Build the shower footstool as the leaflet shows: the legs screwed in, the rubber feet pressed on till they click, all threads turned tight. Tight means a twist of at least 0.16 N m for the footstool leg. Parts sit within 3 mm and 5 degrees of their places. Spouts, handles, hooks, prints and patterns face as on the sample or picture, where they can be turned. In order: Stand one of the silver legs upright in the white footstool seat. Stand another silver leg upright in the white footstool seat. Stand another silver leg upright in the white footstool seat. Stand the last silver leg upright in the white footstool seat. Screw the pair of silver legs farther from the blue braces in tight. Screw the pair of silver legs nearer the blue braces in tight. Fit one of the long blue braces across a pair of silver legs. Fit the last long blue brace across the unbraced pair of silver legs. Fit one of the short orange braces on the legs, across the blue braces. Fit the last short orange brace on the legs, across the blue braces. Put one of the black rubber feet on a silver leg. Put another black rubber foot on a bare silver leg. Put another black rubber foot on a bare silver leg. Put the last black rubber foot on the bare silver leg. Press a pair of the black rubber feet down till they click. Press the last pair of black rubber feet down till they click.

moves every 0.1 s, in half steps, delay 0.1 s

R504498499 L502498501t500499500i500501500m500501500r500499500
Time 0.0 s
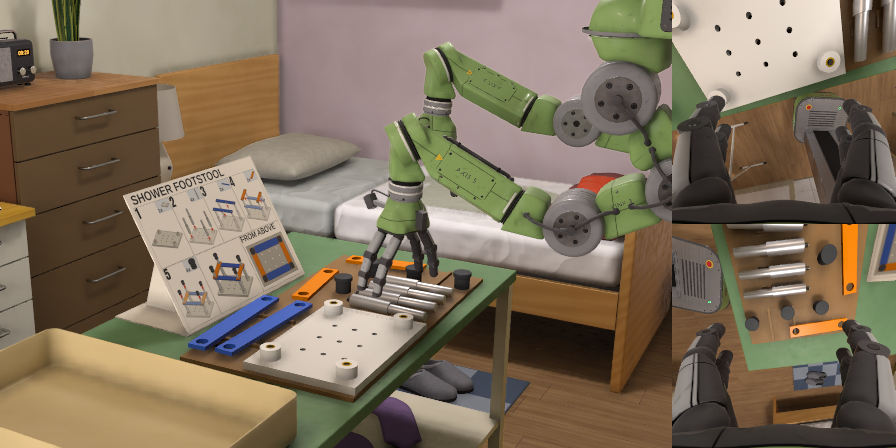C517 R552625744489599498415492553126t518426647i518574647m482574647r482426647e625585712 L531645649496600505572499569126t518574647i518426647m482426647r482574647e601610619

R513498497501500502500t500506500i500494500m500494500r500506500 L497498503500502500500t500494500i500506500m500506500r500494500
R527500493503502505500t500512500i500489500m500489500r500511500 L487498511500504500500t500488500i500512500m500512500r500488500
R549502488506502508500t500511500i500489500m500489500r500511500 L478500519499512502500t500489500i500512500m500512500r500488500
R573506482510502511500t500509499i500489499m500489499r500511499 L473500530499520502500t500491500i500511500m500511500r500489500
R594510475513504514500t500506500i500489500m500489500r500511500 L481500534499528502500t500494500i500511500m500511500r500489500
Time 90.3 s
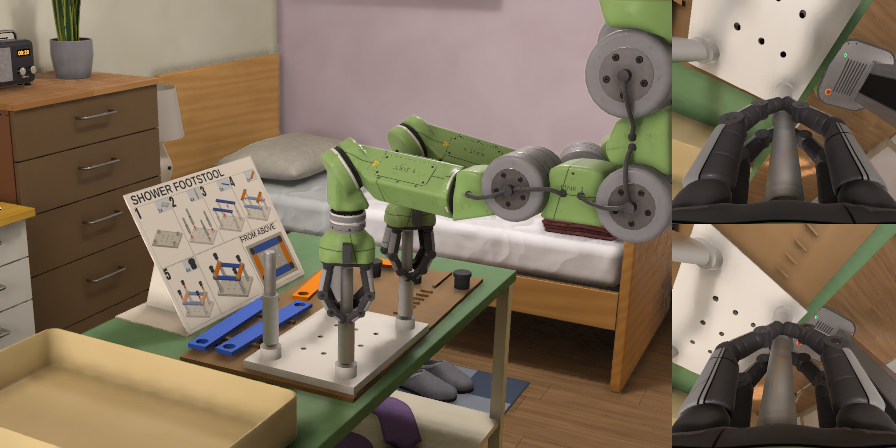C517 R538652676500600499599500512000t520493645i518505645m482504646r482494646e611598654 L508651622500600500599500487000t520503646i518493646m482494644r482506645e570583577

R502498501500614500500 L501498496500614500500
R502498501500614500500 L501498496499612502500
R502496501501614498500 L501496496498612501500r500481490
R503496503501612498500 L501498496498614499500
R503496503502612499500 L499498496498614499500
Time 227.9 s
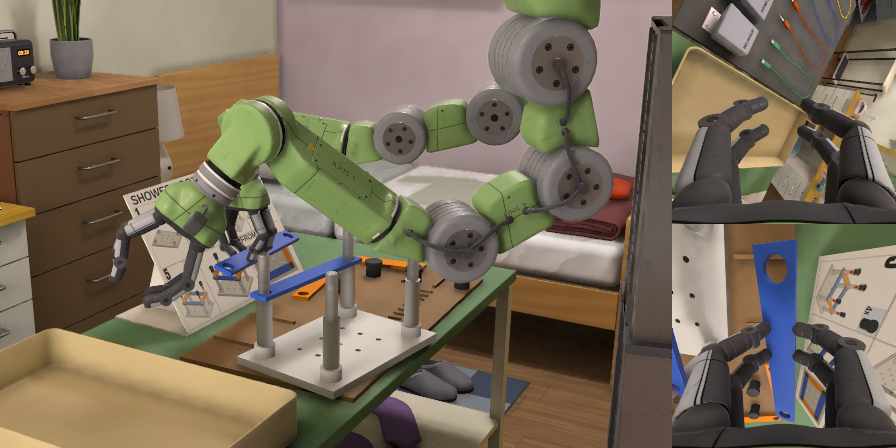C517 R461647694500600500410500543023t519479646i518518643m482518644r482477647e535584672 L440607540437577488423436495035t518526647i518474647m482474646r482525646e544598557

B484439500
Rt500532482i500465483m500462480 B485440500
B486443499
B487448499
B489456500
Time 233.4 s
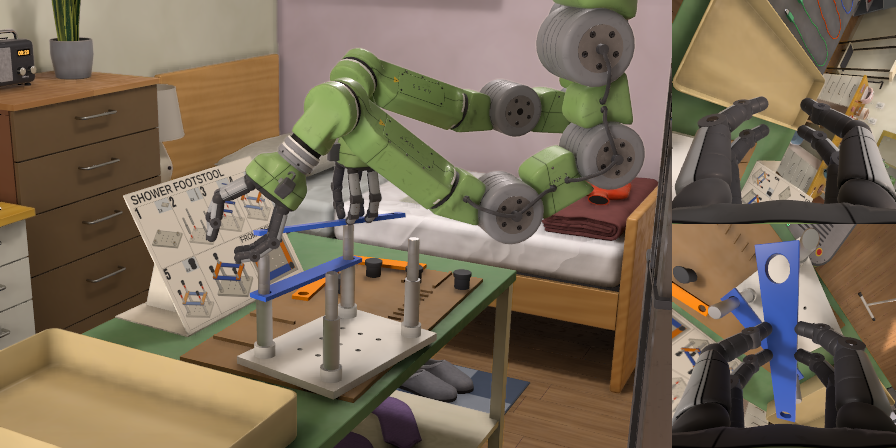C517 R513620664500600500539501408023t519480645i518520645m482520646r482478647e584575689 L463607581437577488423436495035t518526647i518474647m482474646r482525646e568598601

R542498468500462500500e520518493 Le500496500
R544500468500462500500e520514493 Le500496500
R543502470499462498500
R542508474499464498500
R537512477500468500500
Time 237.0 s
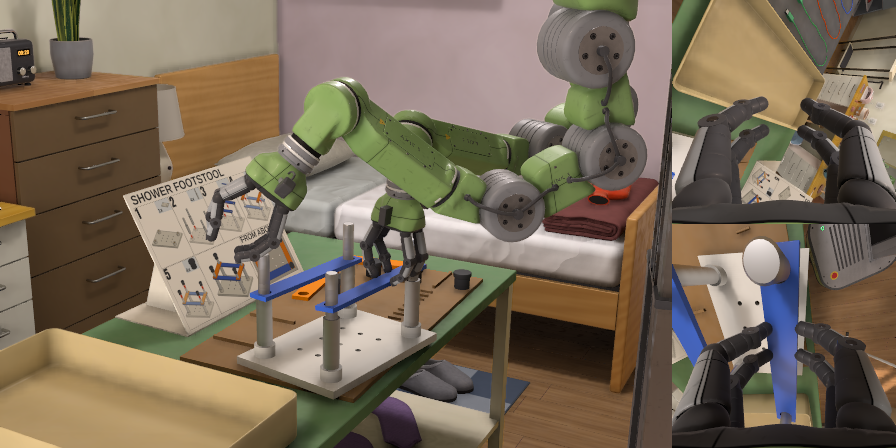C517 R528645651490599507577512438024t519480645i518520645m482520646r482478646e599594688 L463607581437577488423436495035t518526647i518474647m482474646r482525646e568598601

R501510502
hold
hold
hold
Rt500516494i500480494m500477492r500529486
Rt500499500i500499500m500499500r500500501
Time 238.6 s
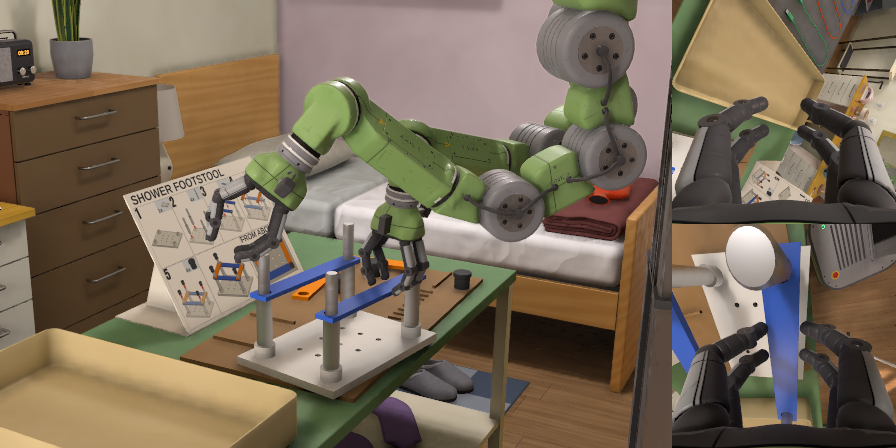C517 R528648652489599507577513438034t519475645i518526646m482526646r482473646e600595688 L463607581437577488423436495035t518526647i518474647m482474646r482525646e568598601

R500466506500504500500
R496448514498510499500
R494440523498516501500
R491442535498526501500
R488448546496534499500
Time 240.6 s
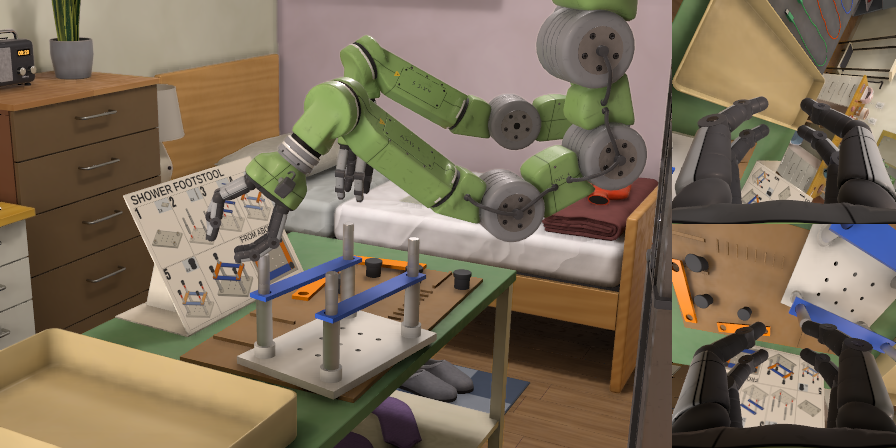C517 R512618698494600504477502403039t519473646i518528647m482528647r482472646e588583699 L463607581437577488423436495035t518526647i518474647m482474646r482525646e568598601

R482502561498538501500e476496519
R482506559498538501500e480494520
R483512556498538501500e480498520
R486518554498538499500
R486520552498538499500
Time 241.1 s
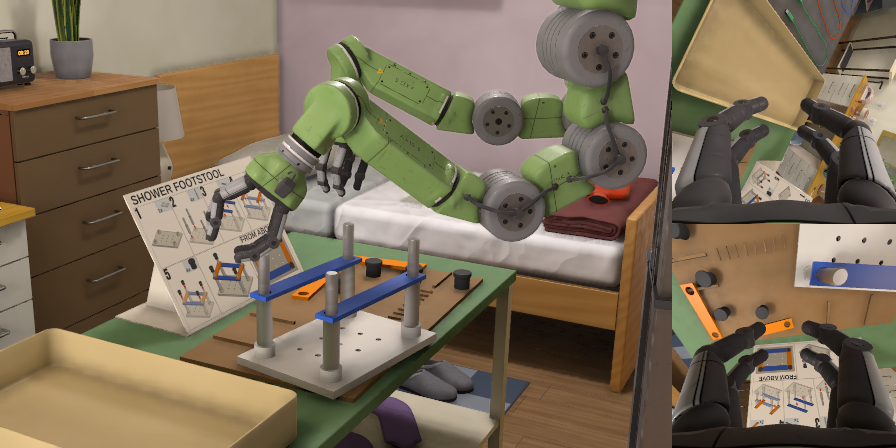C517 R506619714495600503444500417039t519473646i518528647m482528647r482472646e582582705 L463607581437577488423436495035t518526647i518474647m482474646r482525646e569597601

R485524548499540502500
R486532544499540502500
R489536543498538499500
R489540541498538499500
R490544537498538501500
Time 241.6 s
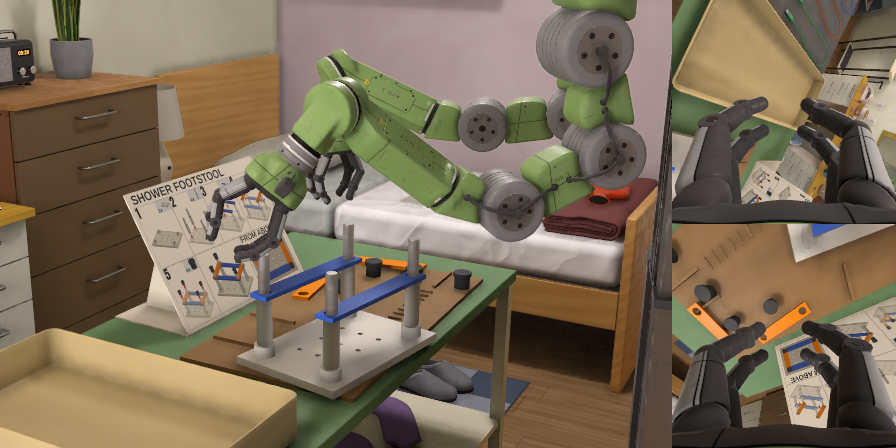C517 R501628728497600502416499445039t519473646i518528647m482528647r482472646e576587710 L463607581437577488423436495035t518526647i518474647m482474646r482525646e568598601

R491550535499538502500
R491552533500538500500
R492554531498538499500
R492558529498538499500
R494558530499538502500
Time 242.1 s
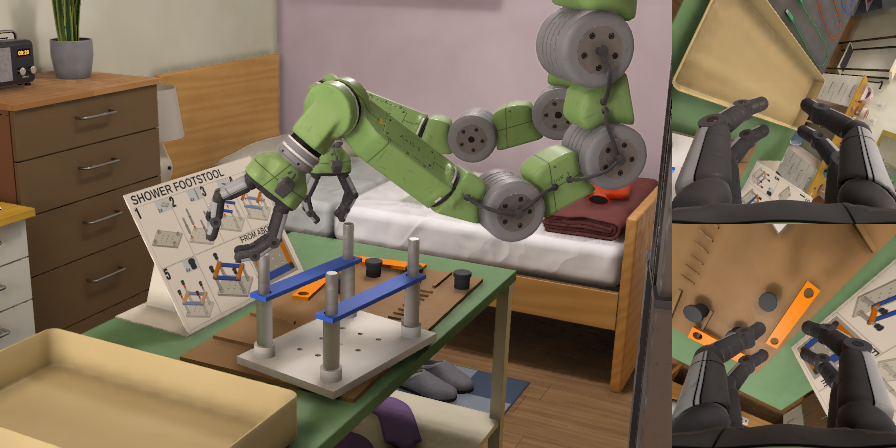C517 R498643737499600501402499478039t519473646i518528647m482528647r482472646e573593715 L463607581437577488423436495035t518526647i518474647m482474646r482525646e568598601

R494558530499538502500
R492558529500538500500
R492558529500538500500
R493556527500538500500
R493554527500536500500
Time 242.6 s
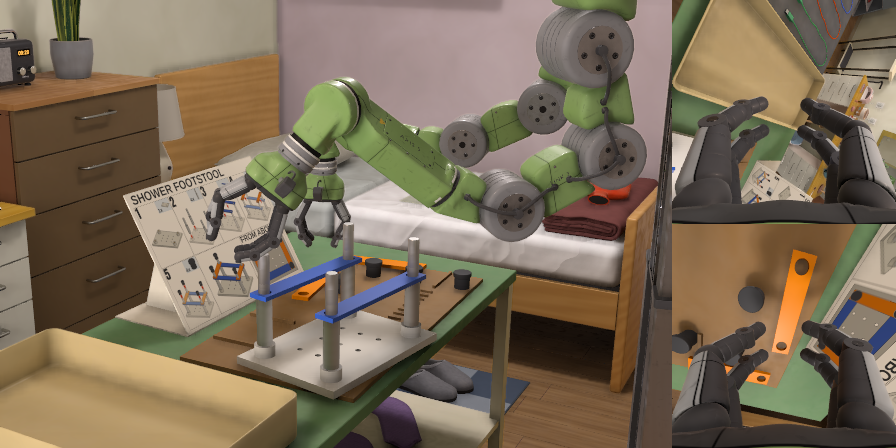C517 R496657744500600501400499510039t519473646i518528647m482528647r482472646e570597719 L463607581437577488423436495035t518526647i518474647m482474646r482525646e569598601

R494544523500530500500
R498530516499522502500
R500516508499512502500
hold
hold
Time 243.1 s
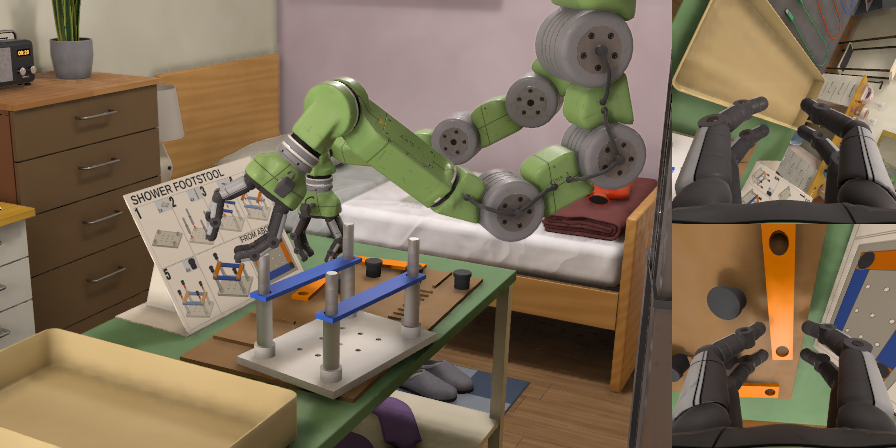C517 R494668749500600500406500534039t519473646i518528647m482528647r482472646e566596722 L463607581437577488423436495035t518526647i518474647m482474646r482525646e569598601

hold
hold
R502500501
hold
R504508499500502500500
R505516497
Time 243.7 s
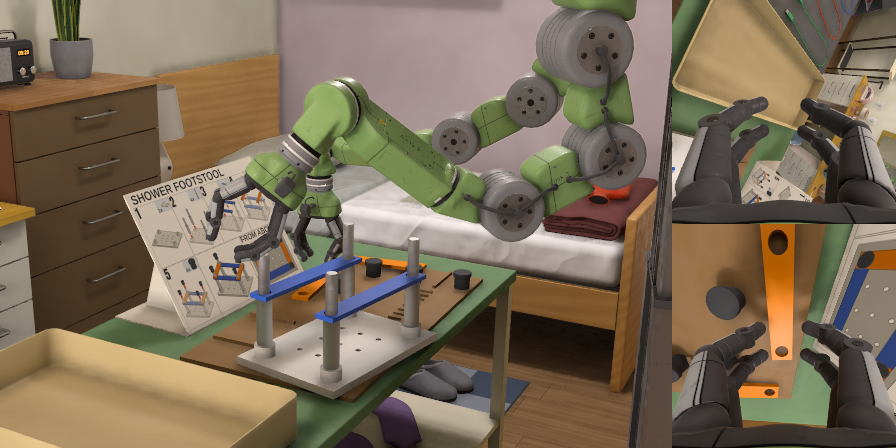C517 R494668749500600500406500534039t519473646i518528647m482528647r482472646e566596722 L463607581437577488423436495035t518526647i518474647m482474646r482525646e569598601

R505530497
R503536497500500500500
R502538499
R502534501
R499524502
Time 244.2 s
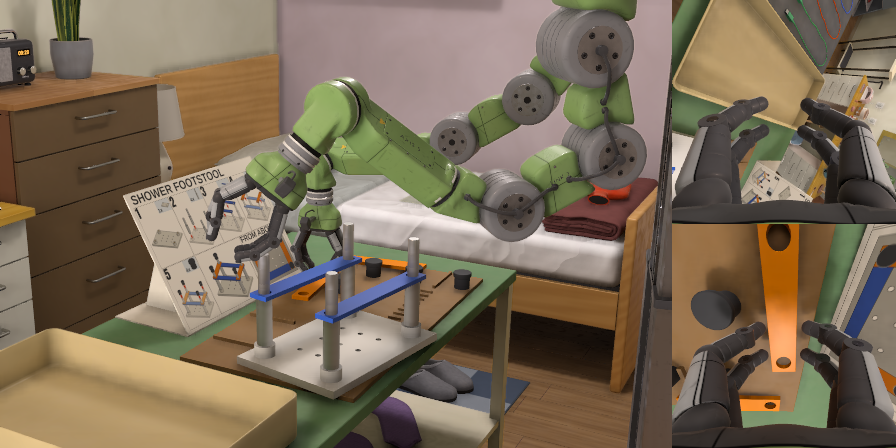C517 R494676749500600500406500534039t519473646i518528647m482528647r482472646e565596722 L463607581437577488423436495035t518526647i518474647m482474646r482525646e569598601

R496514501
R493508502
R493506502
R493506502t500501500i500498500m500499500
R495508503t500506499i500492498m500493498r500508498
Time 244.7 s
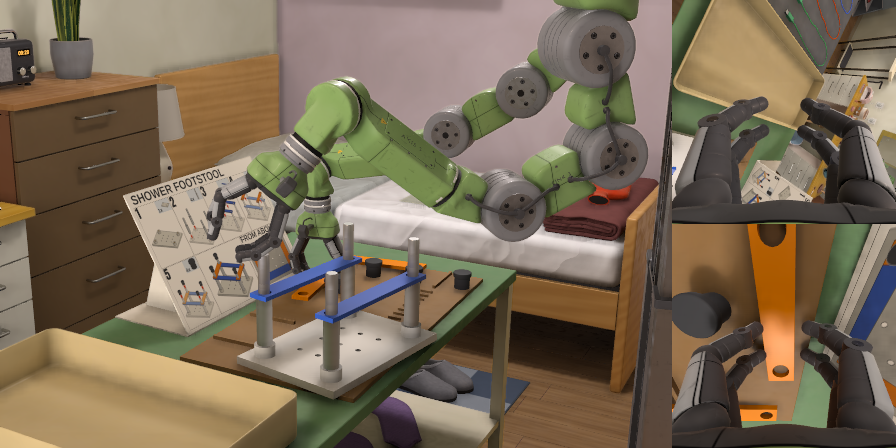C517 R493680749500600500406500534042t519470646i518528647m482528647r482469646e561593724 L464607581437577488423436495035t518526647i518474647m482474646r482525646e569598601

Rt500508499i500491498m500491498r500511498
hold
Rr500507499
hold
R499506502
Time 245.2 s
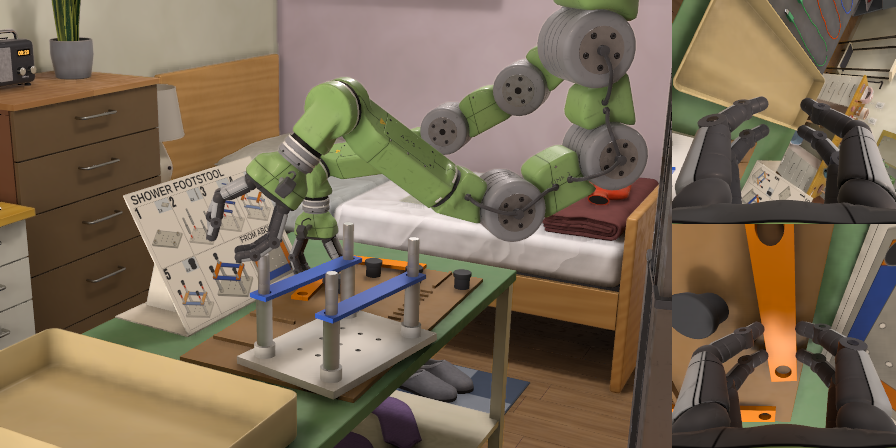C517 R493680749501600500406501534033t518471646i518521645m482522645r482472645e560592724 L463607581437577488423436495035t518526647i518474647m482474646r482525646e568598601

hold
R499504502
R499496502
R499484502
R501460498500498500500r500505500
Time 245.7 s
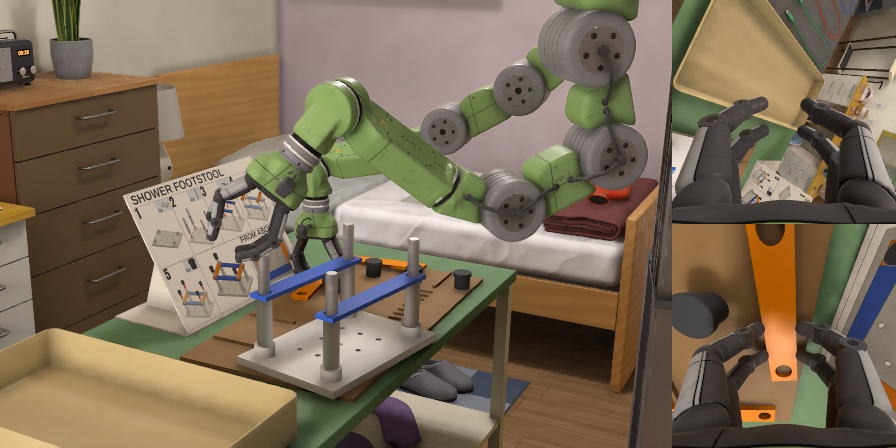C517 R493680749501600500406501534032t518472646i518521645m482522645r482473645e560592724 L463607581437577488423436495035t518526647i518474647m482474646r482525646e568598601

R503436490500494500500t500505499i500495499m500495499r500507499
R504418478501486502500t500506499i500494499m500494499r500507499
R502410468500480500500t500499501i500502502m500502502r500498502
R501404459500474500500t500502501i500500502m500500502r500500502
R499424465500476500500i500499502m500500502r500501502
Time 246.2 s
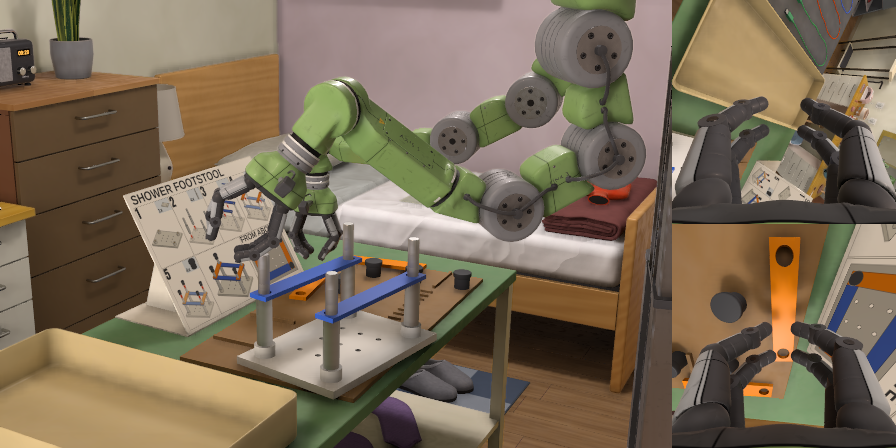C517 R492666747499600500404499527019t518480645i518515644m482516644r482482644e565595720 L463607581437577488423436495035t518526647i518474647m482474646r482525646e569598601

R501464480t500503501m500497501
R501492496499496498500t500504500i500496500m500496500r500505500
Rt500504500i500495500m500495500r500505500
Rt500505500i500495500m500495500r500505500
Rt500504500i500495500m500495500r500505500
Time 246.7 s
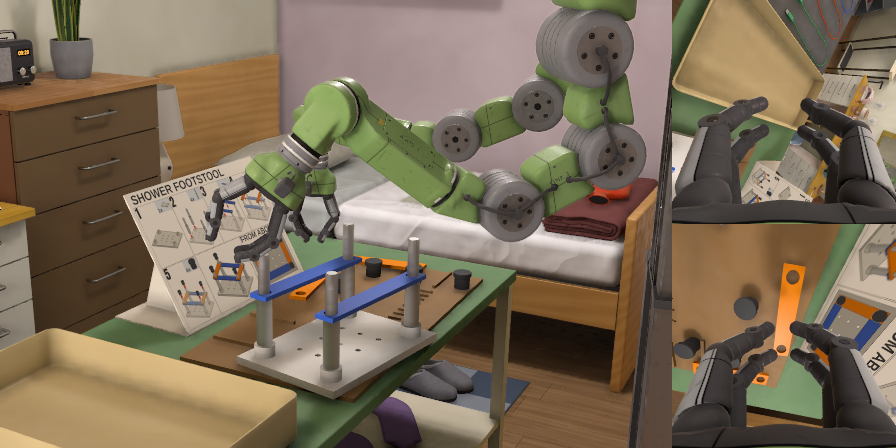C517 R492654741500600500401500515014t518483646i518514647m482514646r482484647e566594718 L463607581437577488423436495035t518526647i518474647m482474646r482525646e568598601

Rt500504500i500495500m500495500r500505500
Rt500505500i500495500m500495500r500505500
Ri500495500m500495500r500505500
R502500501t500498500i500505500m500505500r500497500
R502510507500504500500t500491500i500512500m500511500r500490500
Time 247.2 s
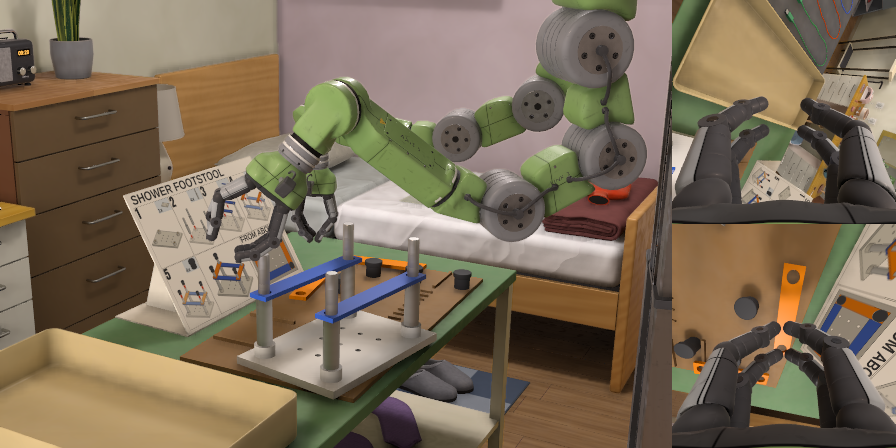C517 R492654741500600500401500515002t518489646i518507647m482508647r482491647e566594718 L463607581437577488423436495035t518526647i518474647m482474646r482525646e569598601

R504524516500508500500t500486500i500518500m500517500r500484500
R507546529500516500500t500485500i500518500m500517500r500483500
R509562537500520500500
R510556534499518502500
R506538524499514502500
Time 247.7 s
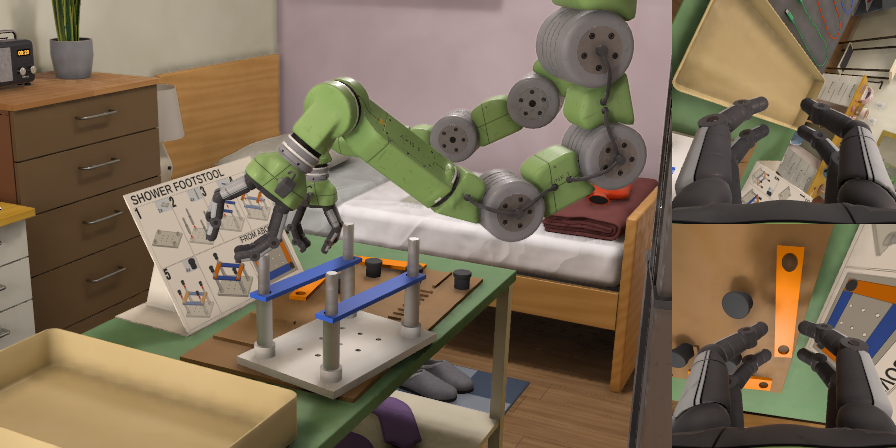C517 R492663747501600500403501525036t518474646i518526647m482525647r482474647e565594721 L463607581437577488423436495035t518526647i518474647m482474646r482525646e569598601

R503518513
hold
R504498499
hold
R502500499
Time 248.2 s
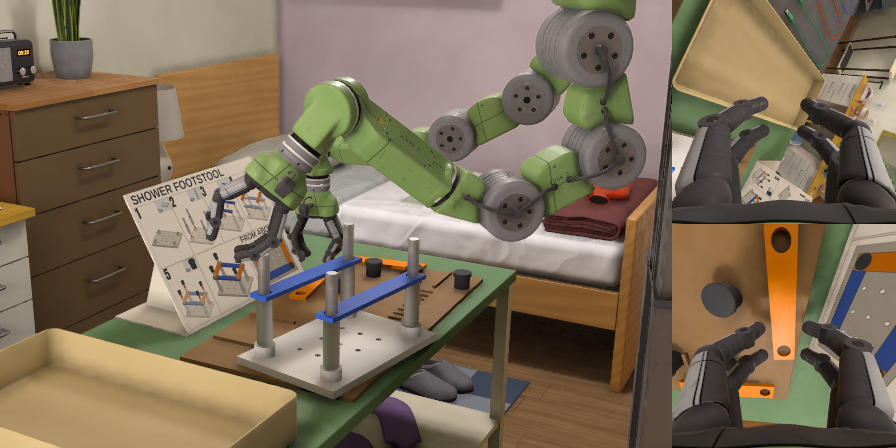C517 R493668750500600500405500531040t518472646i518528647m482528647r482472647e565595723 L463607581437577488423436495035t518526647i518474647m482474646r482525646e569598601

R502506501
R502516501500502500500
R504528499
R504538499502500501500
R504538499
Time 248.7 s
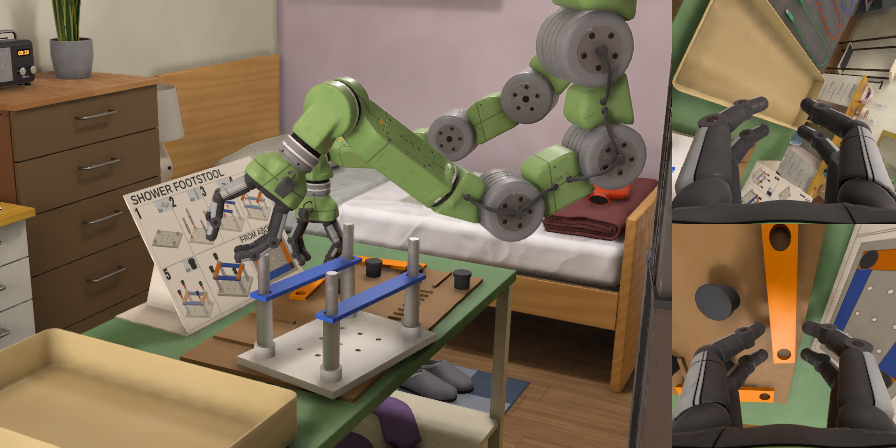C517 R493672750500600500405500532040t518472646i518528647m482528647r482472647e564595723 L463607581437577488423436495035t518526647i518474647m482474646r482525646e569598601

R502534499
R502526499
R504516499
R504506501
R504502499
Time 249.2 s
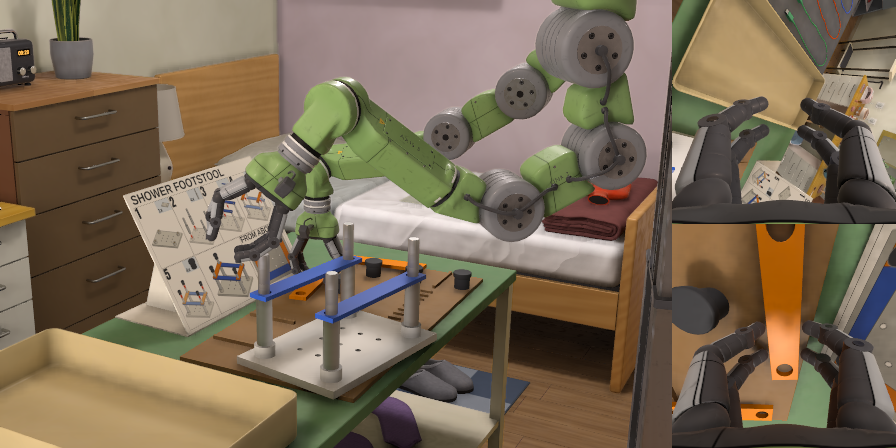C517 R493680750500600500405500531040t518472646i518528647m482528647r482472647e562594723 L463607581437577488423436495035t518526647i518474647m482474646r482525646e569598601

hold
hold
Rt500502500i500498500m500498500r500502500
Rt500505500i500495500m500495500r500505500
hold
Rt500505500i500495500m500495500
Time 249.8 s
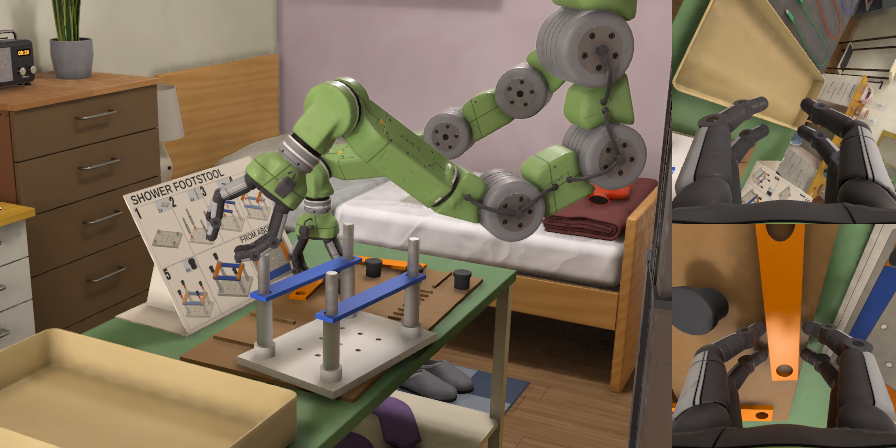C517 R493680750500600501405500531038t518474646i518528647m482527647r482472647e562594723 L463607581437577488423436495035t518526647i518474647m482474646r482525646e568598601

Rt500499500i500499500m500500499r500505500
Rt500501500i500498500m500498500r500501500
Rt500513496i500481494m500481494r500518494
Rt500527489i500464484m500464484r500535484
Rt500535482i500452472m500453472r500547472
